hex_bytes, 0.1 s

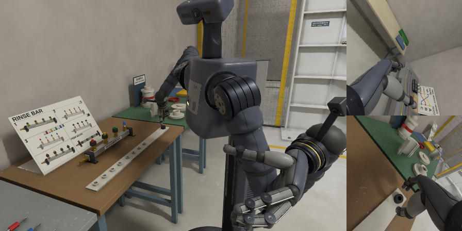R -90 513 1363, 0 100 0, 5 0 100, 56, tips 14 11 124, 23 82 125, 6 82 125, -10 40 66, -21 39 60. L 93 213 303, -100 -5 5, 7 -33 94, 96, tips 15 12 123, 21 -106 124, 4 -106 125, -13 -107 122, -28 -104 102. Base. Camera 575, -1 33 94, 100 3 0

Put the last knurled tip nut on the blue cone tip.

7ED8098138057FB7F16A2800800800800800800800800800800800800800800800800800800800800800000800800800800800800800800800800800800800800800800800800
